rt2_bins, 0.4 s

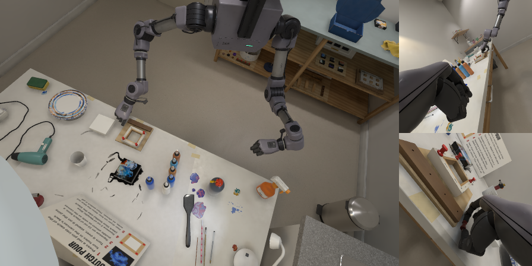R 292 -604 750, -2 -34 -94, 95 -29 8, 6, tips 15 30 108, 22 59 109, 5 45 63, -12 42 56, -28 39 51. L 521 119 886, 2 -42 -91, -3 91 -42, 0, tips 21 -44 80, 20 -45 124, 5 -44 74, -11 -40 66, -27 -38 60. Base. Camera 958 -333 1914, -45 14 -88, 4 99 14

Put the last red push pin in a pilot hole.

0 128 128 130 128 128 128 255 128 128 128 128 128 128 128 128 128 128 128 128 128 128 128 128 128 128 128 128 128 255 128 128 128 128 128 128 128 128 128 128 128 128 128 128 128 128 128 128
